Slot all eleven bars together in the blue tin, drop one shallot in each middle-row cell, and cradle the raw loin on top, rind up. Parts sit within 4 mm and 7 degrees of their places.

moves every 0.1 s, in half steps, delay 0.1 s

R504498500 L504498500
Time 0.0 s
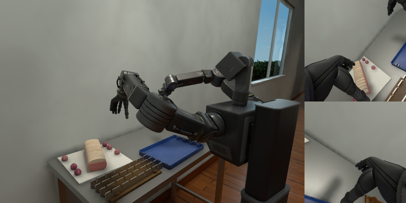C513 R509583568500600500444500583081t513490603i518589604m503590605r489590602l476588586e599531558 L462569483500600500556500417081t513510603i518411604m503410605r489410602l476412586e501541394

R504496500 L504496500
R504488500e498492500 L504488500e498490502
R502478500e498480500 L504478500e498480500
R502466500e498468500 L504466498e498466500
R504456498e496458500 L504456498e498456500
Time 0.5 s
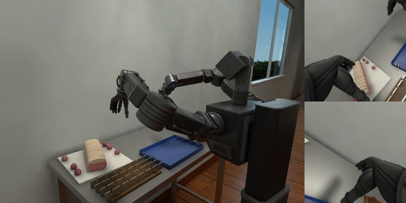C513 R509581568500600500444500583081t513490603i518589604m503590605r489590602l476588586e599528558 L462567483500600500556500417081t513510603i518411604m503410605r489410602l476412586e501538394

R504446498e498450498 L502446498e498448502
R504436500e498444498 L502434500e498444504
R504432500e498444496 L504432500e496444504
R504436500e498446498 L504436500e496446502
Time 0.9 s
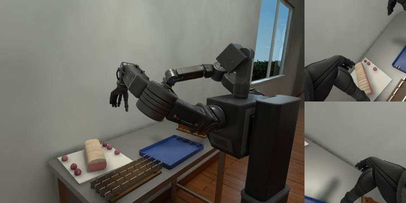C513 R510572568500600500444500583081t513490603i518589604m503590605r489590602l476588586e599519558 L462558483500600500556500417081t513510603i518411604m503410605r489410602l476412586e501528395

R504442500e498448498 L504442500e498448502
R502450500e498450500 L502448500e498450500
R502446500e498448498 L502446500e498448502
R504446500e498450500 L504446500e498448500
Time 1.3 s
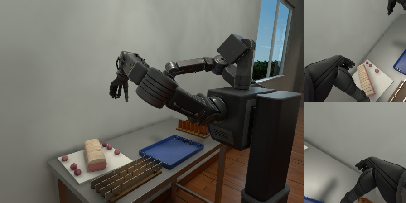C513 R509562568500600500444500583081t513490603i518589604m503590605r489590602l476588586e599510558 L462548483500600500556500417081t513510603i518411604m503410605r489410602l476412586e501519395

R504444500e498448500 L504444500e498448502
R504448500e498450500 L504446500e498448500
R504446498e498448498 L504444500e498448500
R504448498e498450500 L504448498e498448500
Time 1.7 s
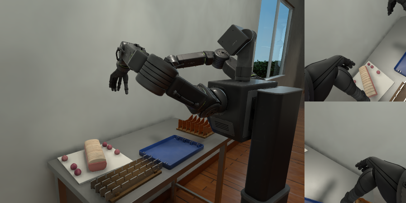C513 R509553568500600500444500583081t513490603i518589604m503590605r489590602l476588586e599501558 L462539483500600500556500417081t513510603i518411604m503410605r489410602l476412586e501510395

R504446498e498448500 L504446498e498448500
R504446500e498448500 L504446498e498446500
R504444500e498448498 L504444500e498446502
R504446500e498450498 L504446500e498448502
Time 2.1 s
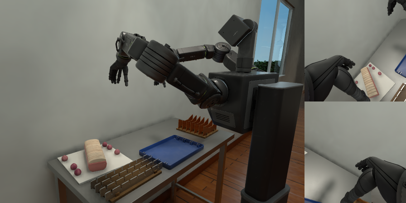C513 R509544568500600500444500583081t513490603i518589604m503590605r489590602l476588586e599492558 L462530483500600500556500417081t513510603i518411604m503410605r489410602l476412586e501501395

R504446500e498452498 L504446500e498450502
R504448500e496452500 L504448500e498452502
R502448500e496452500 L504448500e498450502
R504448500e496450500 L504448500e498450500
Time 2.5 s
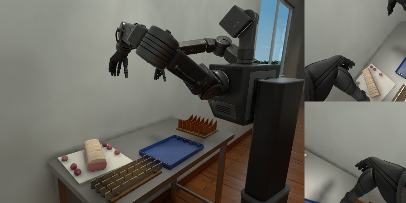C513 R510535568500600500444500583081t513490603i518589604m503590605r489590602l476588586e599483558 L462521483500600500556500417081t513510603i518411604m503410605r489410602l476412586e501492395

R504448500e496450500 L504446500e498448500
R504448500e498448500 L504448498e498448500
R504452500e496450500 L504452498e498448500
R504462498e496456500 L504462500e498454500
